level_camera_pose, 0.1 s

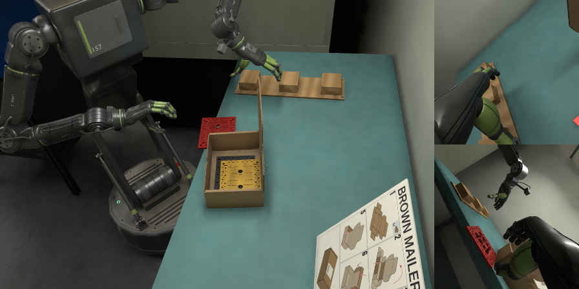R -253 754 902, 73 68 -7, 64 -65 40, 50, tips 15 15 124, 21 79 125, 4 80 125, -12 80 122, -28 80 109. L 55 730 1064, -1 100 0, -97 -1 25, 96, tips 15 36 106, 21 -130 107, 4 -130 108, -12 -131 105, -30 -124 85. Base. Camera 1690, -8 69 72, 99 11 0
R437689475573568493564435540050t500500500i500500500m500500500r500500500l500500500 L514682516499600500403499525096t500500500i500500500m500500500r500500500l500500500 B500500500

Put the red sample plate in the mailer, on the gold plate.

R441694478582557492556424534043t500502500i500496500m500496500r500496500l500498500 L514683516499600500403499525096t500500499l500499499
